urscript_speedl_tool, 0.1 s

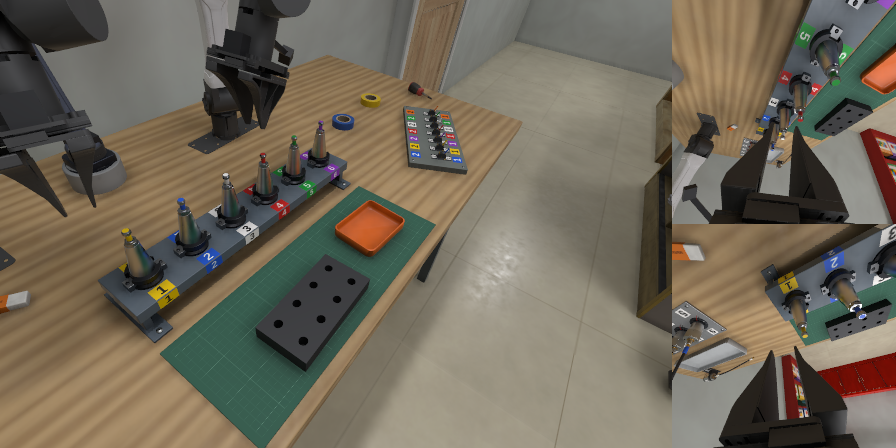R -274 285 308, 28 89 -35, 78 0 63, 26. L -107 286 540, -18 90 -39, 91 0 -42, 26. Camera 472, 6 69 72, 100 -9 0

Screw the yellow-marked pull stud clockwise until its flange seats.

speedl(in_tool([0.031, -0.051, -0.055, -0.24, 0.01, -0.49]), a=5) # right
rq_move(165) # right
speedl(in_tool([0.025, -0.063, -0.051, -0.22, 0.01, -0.49]), a=5) # left
rq_move(165) # left
